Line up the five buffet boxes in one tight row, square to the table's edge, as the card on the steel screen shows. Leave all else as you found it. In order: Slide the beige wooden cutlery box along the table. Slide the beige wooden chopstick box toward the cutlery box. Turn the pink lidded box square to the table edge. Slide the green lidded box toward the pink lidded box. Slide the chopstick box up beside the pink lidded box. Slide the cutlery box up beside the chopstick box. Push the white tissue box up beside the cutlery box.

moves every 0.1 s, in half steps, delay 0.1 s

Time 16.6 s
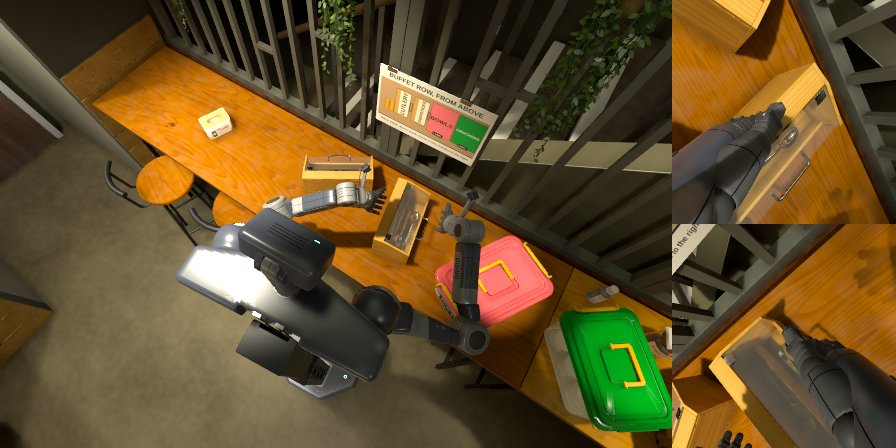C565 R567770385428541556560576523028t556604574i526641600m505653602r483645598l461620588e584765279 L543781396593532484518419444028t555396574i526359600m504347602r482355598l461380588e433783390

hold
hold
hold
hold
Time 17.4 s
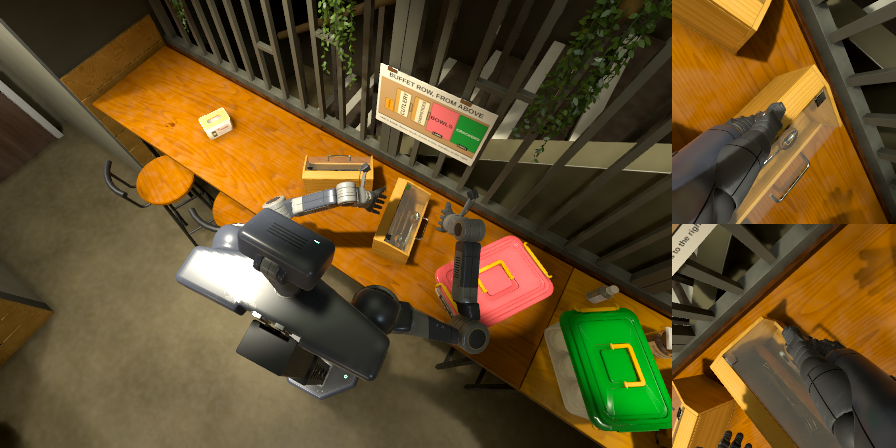C565 R567770385428541556560576523028t556604574i526641600m505653602r483645598l461620588e585765280 L543781396593532484518419444028t555396574i526359600m504347602r482355598l461380588e434783390

R495520503498500501500 L495508503498500501500
R497546506494500501500 L497520508495500503500
R498572513488500504500 L498534513488500504500
R499590519487500505500e490524519 L498544517487498505500
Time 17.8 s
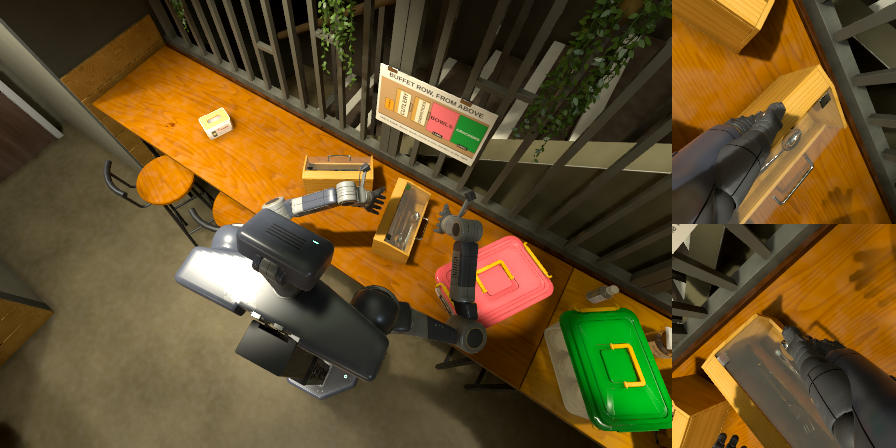C565 R566779387427542554559578519028t556604574i526641600m505653602r483645598l461620588e583768282 L543785398593533483520417447028t555396574i526359600m504347602r482355598l461380588e433784389

R495600521487500505500e488526520 L497548520487498505500
R495600516487500505500e485528519 L498550517487500505500
R491600514488500504500e484530517 L498558513488500504500
R490598512493500504500e483530516 L501564506493498504500
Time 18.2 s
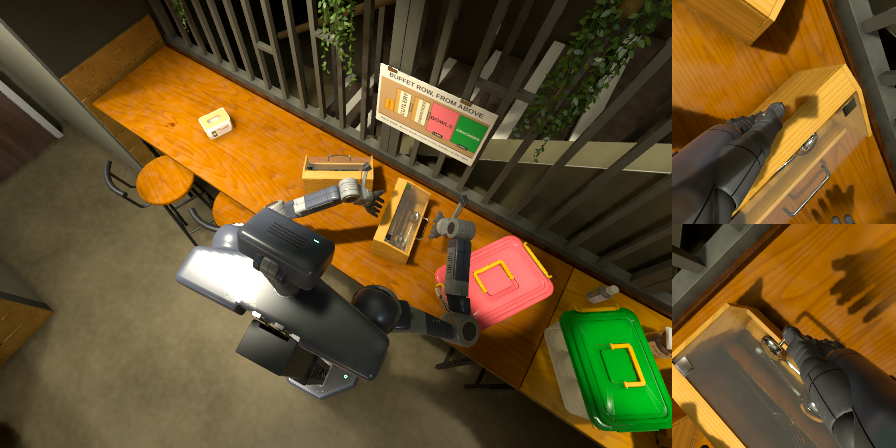C565 R566801391425544549556582512028t556604574i526641600m505653602r483645598l461620588e580775285 L543797402592534480523413456028t555396574i526359600m504347602r482355598l461380588e432787387

R490580507496500502500 L503560501496498502500
R490556503 L504550495498500501500
R484528504 L511530492
R474506507 L520508490
